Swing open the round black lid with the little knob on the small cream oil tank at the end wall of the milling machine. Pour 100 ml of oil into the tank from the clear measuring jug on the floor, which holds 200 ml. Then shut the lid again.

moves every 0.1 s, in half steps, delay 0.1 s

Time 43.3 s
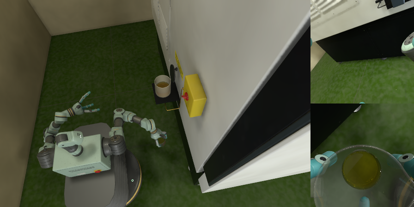C559 R488871380532593482415520451085t500452647i537526647m451532646e406828416 L362791430578522559561499421142t500582647i571459647m429459647e272830384

R528672556498454501500e496550454
R530668565498448501500e513526480
R526666574498444500500e524522485
R524660582500440500500e535526481
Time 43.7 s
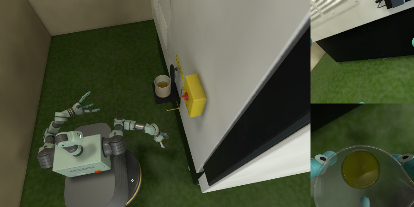C559 R493901388534593488430516430085t500452647i537526647m451532646e404840405 L362791430578522559561499421142t500582647i571459647m429459647e272830383

R516654590500436500500e540536470
R509648593500434498500t501514498i466482487m534485493e544550451
R503650583500440498500e552560434
R499652566502452499500e569560432
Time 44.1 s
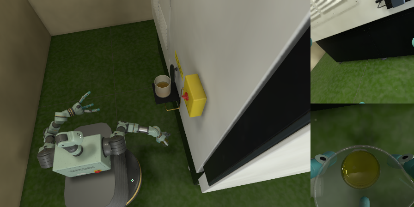C559 R496929402535594500459515410085t500452647i537526647m451532646e411846400 L362791430578522559561499421142t500582647i571459647m429459647e272830383

R499646541502470500500
R498632524502484500500
R499606512
R500578508
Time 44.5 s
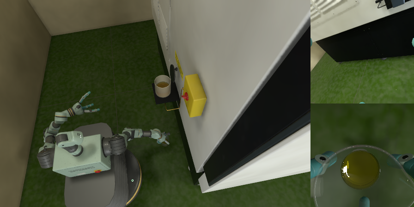C559 R496955410534594506478515403085t500452646i537526647m451532646e424855390 L362791430578522559561499421142t500582647i571459647m429459647e272830383

R501552506502498499500
R501534506
R501518506
hold
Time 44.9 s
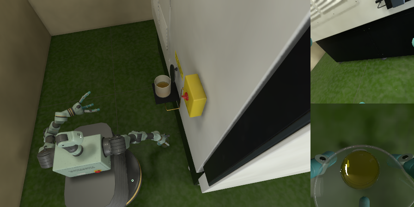C559 R496967410535593507480515403085t500452646i537526647m451532646e438857384 L362791430578522559561499421142t500582647i571459647m429459647e272830383

Rt501515498i466483488
Rt501515498i467484489m533485494
hold
R500494500
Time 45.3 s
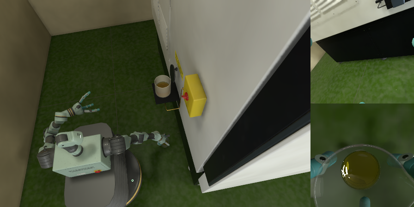C559 R496968411535594507480515403085t500452646i538525647m452533646e441857383 L362791430578522559561499421142t500582647i571459647m429459647e272830383

hold
Rt501515498i465484488
R500496498
hold
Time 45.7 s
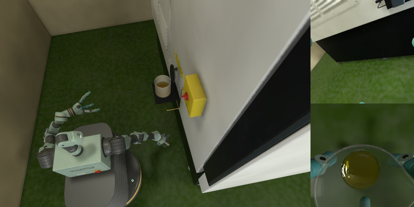C559 R496968411534594508480515403085t500452646i538525647m452533646e441857383 L362791430578522559561499421142t500582647i571459647m429459647e272830383

hold
hold
Re504496507
Rt501513499i470486491m528486496
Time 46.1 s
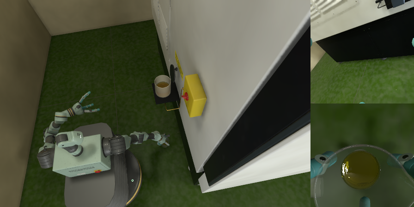C559 R496968411535594508480515403085t500452646i538525647m452533646e441857383 L362791430578522559561499421142t500582647i571459647m429459647e272830383

Rt501505500i487494498m512494500
R498498500t500499500i501500500m500501500
Rt500498500i502501500m499501500
Rt500497500i502501500m498502500
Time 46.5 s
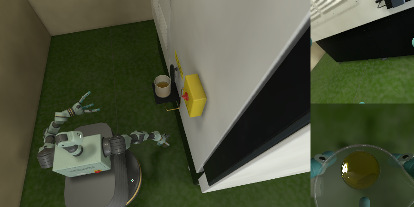C559 R496968411535594508480515403087t500451647i539526647m451533646e442856384 L362791430578522559561499421142t500582647i571459647m429459647e272830383

Rt500497500i502502500m497502500
Rt500488500i513507500m490503501
Rt500478499i520510499m484506500
Rt500474499i525511499m484506500
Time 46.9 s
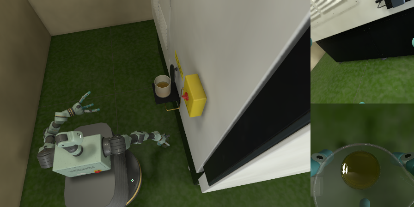C559 R496969411535593508480515403097t500446647i543528647m447535646e442856383 L362791430578522559561499421142t500582647i571459647m429459647e272830383

Rt500484500m488504500
hold
Rt500498500i503501500m500499500
Rm503498500
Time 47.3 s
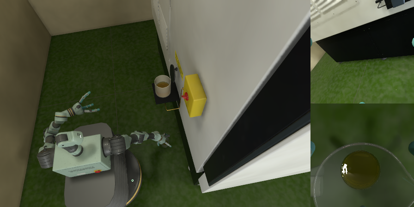C559 R496969411535593508480515403142t500422646i567539646m429542646e442856383 L362791430578522559561499421142t500582647i571459647m429459647e272830383

Rt500500501m503498500
Rt500501500
hold
R500494500
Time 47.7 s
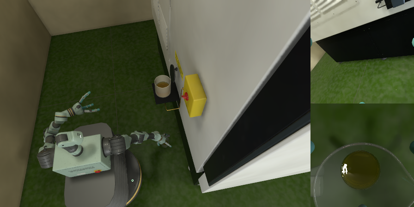C559 R496969411535593508480515403141t500421647i568539647m432539647e442856383 L362791430578522559561499421142t500582647i571459647m429459647e272830383

hold
R498492500
R499488498
R499482498
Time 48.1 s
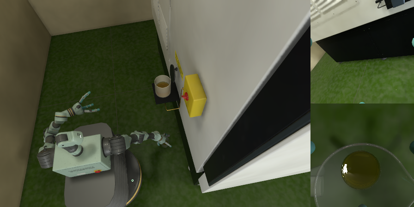C559 R496968411535593508480515403140t500422646i568539647m433539647e441856384 L362791430578522559561499421142t500582647i571459647m429459647e272830383

R499476498
R497472497
R494464499e452490530
R494454499e445488532
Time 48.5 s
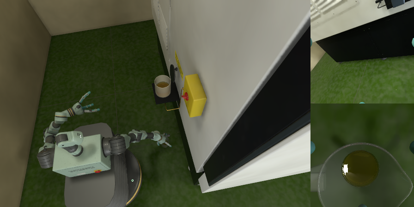C559 R496966411535593508480515403140t500422646i568539647m433539647e436856387 L362791430578522559561499421142t500582647i571459647m429459647e272830383

R491440496e433486534
R489428495e425484532
R486416497e423480531
R486410497e427476532
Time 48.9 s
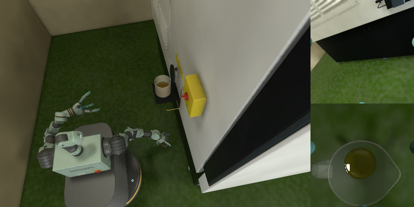C559 R494957411535593508480516403140t500422646i568539647m433539647e425854392 L362791430578522559561499421142t500582647i571459647m429459647e272830383

R486408497e435470534
R488408497e448460545
R490422498e463460543
R492442498e476468533
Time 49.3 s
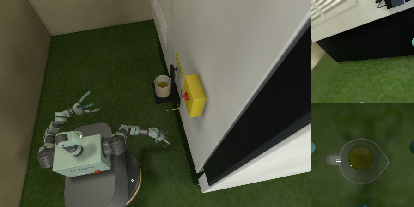C559 R492942410535593508480516403140t500422646i568539647m433539647e413849398 L362791430578522559561499421142t500582647i571459647m429459647e272830383

R495466497e488482518
hold
hold
hold
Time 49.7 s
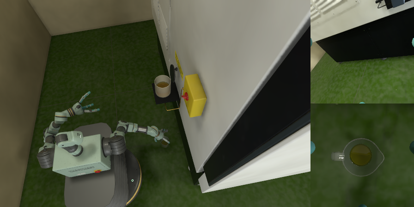C559 R491934410535593508480516403140t500422646i568539647m433539647e410845402 L362791430578522559561499421142t500582647i571459647m429459647e272830383

hold
hold
R502498500
hold
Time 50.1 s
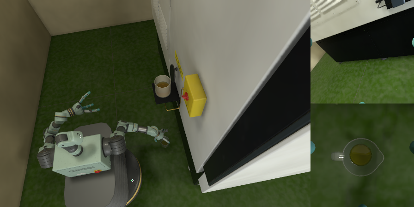C559 R491934410535593508480515403140t500422646i568539647m433539647e410845402 L362791430578522559561499421142t500582647i571459647m429459647e272830383

hold
hold
R506488493498500500500t500503500i498499500m502499500
R510474484497502497500t500511500i491494500m509494500
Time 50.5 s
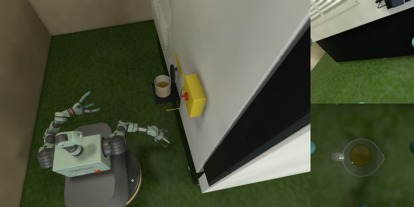C559 R491934410535593508480515403140t500422646i568539647m433539647e410845402 L362791430578522559561499421142t500582647i571459647m429459647e272830383

R520450468493504496500t500512500i490494500m510494500
R526428451489508493500t500510500i490494500m510494500e493480521
R534400432485510492500t500506500i490495500m510495500e497470530
R539378419481510492500t500504500i490494500m510494500e500464537
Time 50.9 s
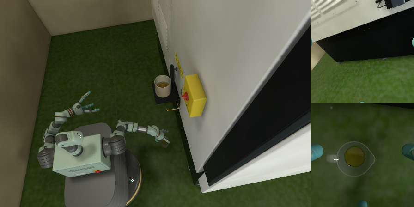C559 R494928406537593504478512403117t500434646i558533647m442533647e409843403 L362791430578522559561499421142t500582647i571459647m429459647e272830383

R537362412479510491500t500504500i490494500m510494500e503460540
R531354409478512491500t500506500i496498500m504498500e507456541
R523352409478510491500t500508500i496498500m504498500e508452543
R517348409478510491500t500509500e512446544
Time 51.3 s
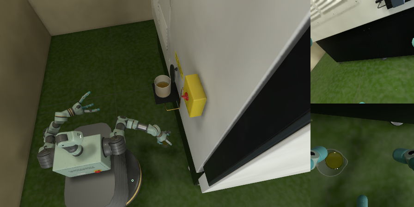C559 R500906391542590491473503404097t500439647i547527647m453527647e409837410 L362791430578522559561499421142t500582647i571459647m429459647e272830384

R508346414477508493500t500502500i491494499m509494499e516442545
R503342418477506493500i499499500m501499500e520434548
R497340425477504495500t500499500i498499500m502499500e526428549
R497336434477502495500t500503500i503502500m497502500e529416552
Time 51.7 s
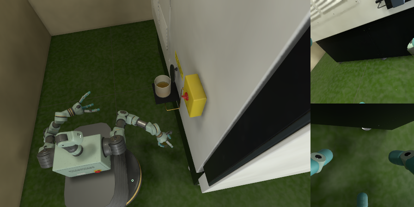C559 R503880376545586478469492405085t500445647i542524646m458524646e412828417 L362791430578522559561499421142t500582647i571459647m429459647e272830383

R498332448477500495500t500503500e533400553
R503328462477498495500m498501500e531384552
R506326481478494497500
R508324494480490497500
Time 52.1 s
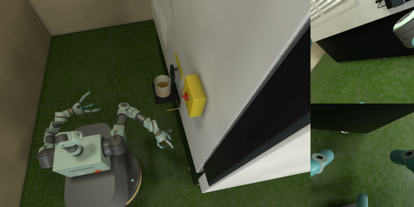C559 R502852366548581467468481407087t500448647i545526646m456526646e418812426 L362791430578522559561499421142t500582647i571459647m429459647e272830383

R505322505482486500500
R497322514482484500500e477348521
R485324521484480500500e451344507
R475326529484474500500
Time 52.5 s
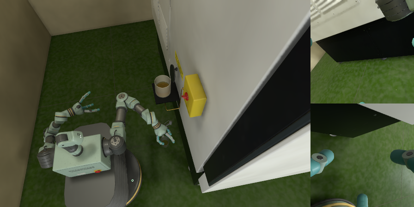C559 R503822366551577462475471408088t500448647i545526646m455526647e420786432 L362791430578522559561499421142t500582647i571459647m429459647e272830383

R473332547486468499500
R476338566490464500500
R485350591492464500500
R491360609494464501500
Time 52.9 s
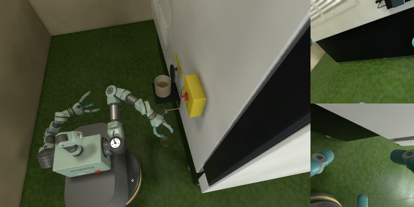C559 R499794374557574465491463407088t500448647i545526646m455526647e407761430 L362791430578522559561499421142t500582647i571459647m429459647e272830384

R492372623496464501500
R489380629500462502500
R481388633501462502500
R475392634504462501500
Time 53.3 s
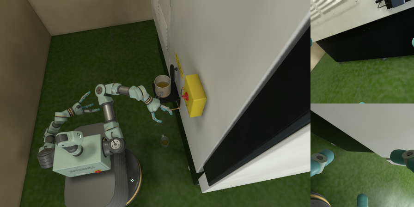C559 R497771394563574476511461409088t500448647i545526646m455526647e396748424 L362791430578522559561499421142t500582647i571459647m429459647e272830384

R466396636504462501500
R456400636504462499500
R446402633506462499500e478462472
R443406630506464499500
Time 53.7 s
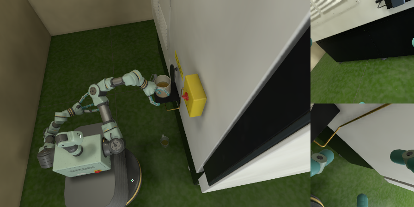C559 R492754418566575491532462413088t500448647i545526646m455526647e390738417 L362791430578522559561499421142t500582647i571459647m429459647e272830384

R462410629508464500500
R492422623508468500500
R540448593506478499500
R574476562504486501500
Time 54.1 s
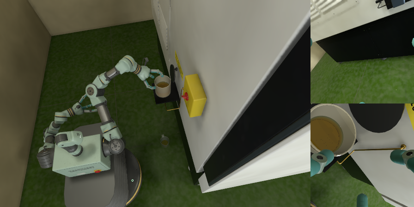C559 R485738441566574508549465420088t500448647i545526646m455526647e391731414 L362791430578522559561499421142t500582647i571459647m429459647e272830383

R581498531502494500500
R564502515
R536502504
R515498499
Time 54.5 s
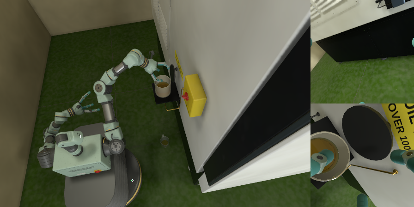C559 R497736449565575512553466422088t500448647i545526646m455526647e404728416 L362791430578522559561499421142t500582647i571459647m429459647e272830383

hold
hold
hold
hold
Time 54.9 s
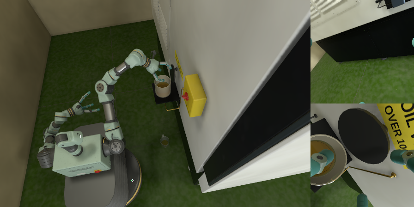C559 R499736450566574513553466422088t500448647i545526646m455526647e406728417 L362791430578522559561499421142t500582647i571459647m429459647e272830383

hold
R499498496
hold
hold
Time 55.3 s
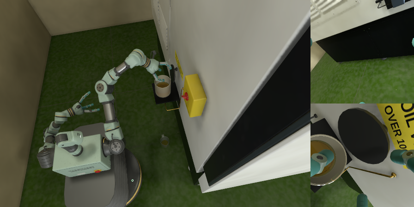C559 R499736450566574513553466422088t500448647i545526646m455526647e405728417 L362791430578522559561499421142t500582647i571459647m429459647e272830383

hold
R512498501
R528500504
R552504508
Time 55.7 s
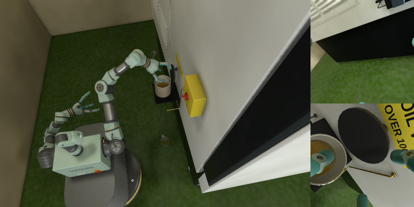C559 R499736450566574513553466422088t500448647i545526646m455526647e406728417 L362791430578522559561499421142t500582647i571459647m429459647e272830383

R565508511
R560520508
R542534506
R516546502
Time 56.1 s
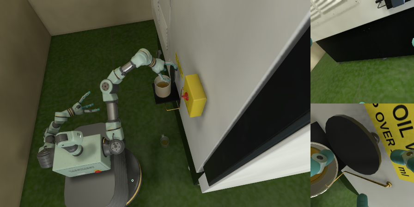C559 R508738451566575512553466422088t500448647i545526646m455526647e414728418 L362791430578522559561499420142t500582647i571459647m429459647e272830383

R491550496
R460536489
R430520484
R412510480
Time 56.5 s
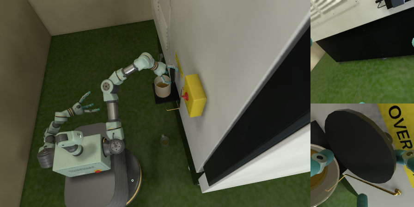C559 R509746451566574513553466422088t500448647i545526646m455526647e411732420 L362791430578522559561499421142t500582647i571459647m429459647e272830383

R404514480
R408526479
R412536480
R422550482e420550492
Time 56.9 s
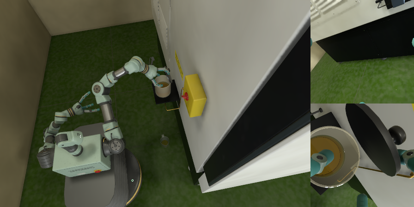C559 R493749448566574513553466422088t500448647i545526646m455526647e396736418 L362791430578522559561499421142t500582647i571459647m429459647e272830383

R430560484e425562495
R444568487e437560496
R455568490e449562498
R469560491e468560505
